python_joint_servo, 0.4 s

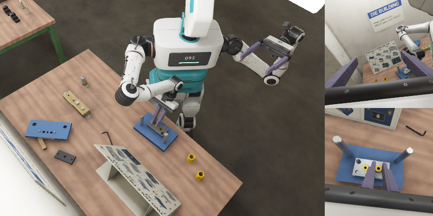R joints 97 15 -118 138 -112 101 169, 317 -169 72, 40 -39 -83, -70 -71 0, 19. L joints 29 52 52 130 -53 92 -8, 282 251 491, 51 -85 -15, -85 -47 -22, 128. Torso joints 404. Base. Camera 983 -286 1283, -53 12 -84, 10 99 7
right.servo_j([1.685, 0.269, -2.059, 2.407, -1.960, 1.771, 2.955])
right.gripper.move(0.019)
left.servo_j([0.512, 0.915, 0.902, 2.275, -0.923, 1.599, -0.137])
left.gripper.move(0.128)
torso.move(0.404)
base.move(0.000, 0.000, 0.000)

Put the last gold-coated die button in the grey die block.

right.servo_j([1.669, 0.264, -2.076, 2.398, -1.983, 1.765, 2.960])
right.gripper.move(0.000)
